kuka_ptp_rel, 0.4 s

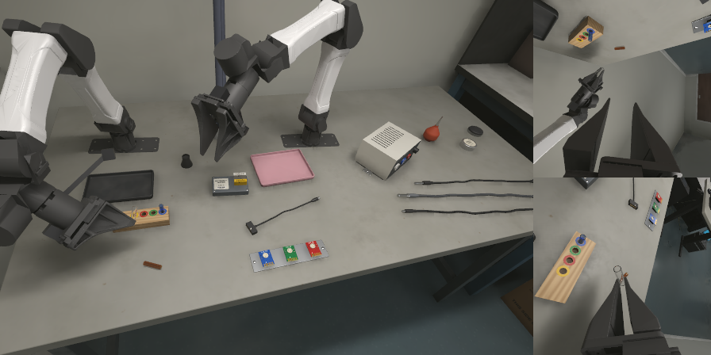R joints -9 23 96 56 46 34, 424 -218 103, 17 67 -72, 59 51 62, 9. L joints 59 -6 115 10 109 2, 325 -42 194, 70 -55 -45, 67 74 13, 38. Camera 822 -47 646, -67 19 -72, 16 98 10

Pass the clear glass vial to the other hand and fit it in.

R: PTP_REL {A1 0.57, A2 -2.40, A3 5.00, A4 1.70, A5 -2.99, A6 13.67}
R: GRIP(5.9)
L: PTP_REL {A1 0.12, A2 7.46, A3 -9.04, A4 4.65, A5 -7.83, A6 -3.92}
